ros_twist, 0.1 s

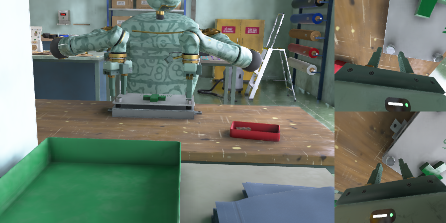R 508 -136 95, -1 0 -100, -79 61 0, 46. L 506 141 97, 1 0 -100, -100 4 -1, 46. Base. Camera 1954 113 377, -97 -4 -24, -4 100 2

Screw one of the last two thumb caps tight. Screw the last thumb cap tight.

right_twist: {linear: {x: -0.054, y: -0.034, z: 0.151}, angular: {x: 0.00, y: 0.00, z: 0.00}}
right_gripper: {position: 0.085}
left_twist: {linear: {x: -0.054, y: 0.037, z: 0.152}, angular: {x: 0.00, y: 0.00, z: 0.00}}
left_gripper: {position: 0.082}
cmd_vel: {linear: {x: 0.000, y: 0.000}, angular: {z: 0.00}}
